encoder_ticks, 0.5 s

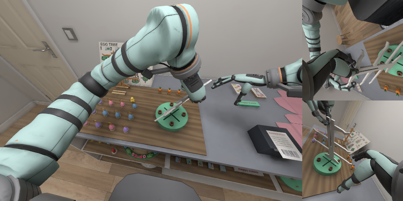R joints 52 81 -29 109 134 -67 7, 472 -224 231, -6 32 -94, 64 74 21, 81, tips 13 -10 103, 20 89 104, 6 90 105. L joints 88 25 -38 112 118 -114 -16, 394 -71 289, 66 -17 -74, 62 67 40, 1, tips 12 -33 104, 20 -46 105, 5 -46 105. Torso joints 244. Base. Head 10 41. Camera 142 12 518, 66 13 -74, 16 -99 -2
2641,2975,1717,3289,3578,1287,2129,81,13,-10,103,20,89,104,6,90,105,3050,2331,1614,3324,3390,754,1872,1,12,-33,104,20,-46,105,5,-46,105,244,0,0,2048,2157,2510

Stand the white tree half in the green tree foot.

2641,2975,1717,3289,3578,1287,2129,81,13,-10,103,20,89,104,5,90,105,3045,2329,1601,3329,3364,758,1890,0,14,-48,98,18,-38,102,4,-40,101,244,0,0,2048,2157,2510
